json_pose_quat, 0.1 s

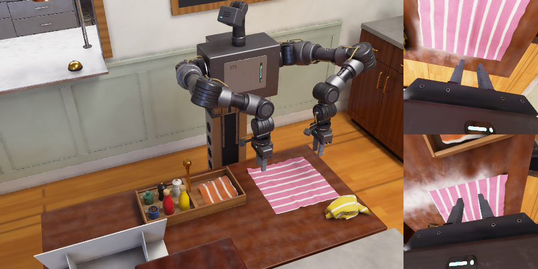R 484 -80 129, 0 2 -100, -100 0 0, 34. L 489 192 130, 0 -3 -100, -100 1 0, 30. Base. Camera 1726 -731 1272, -78 25 -57, 33 94 -4
{"right": {"position": [0.484, -0.080, 0.129], "rotation": [0.005, -0.706, 0.708, 0.006], "gripper": 0.034}, "left": {"position": [0.489, 0.192, 0.130], "rotation": [0.011, 0.705, -0.709, 0.009], "gripper": 0.030}, "base": [0.000, 0.000, 0.000]}

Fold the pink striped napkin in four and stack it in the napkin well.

{"right": {"position": [0.504, -0.079, 0.131], "rotation": [0.000, -0.705, 0.709, 0.001]}, "left": {"position": [0.505, 0.191, 0.132], "rotation": [0.001, 0.705, -0.709, 0.001]}}
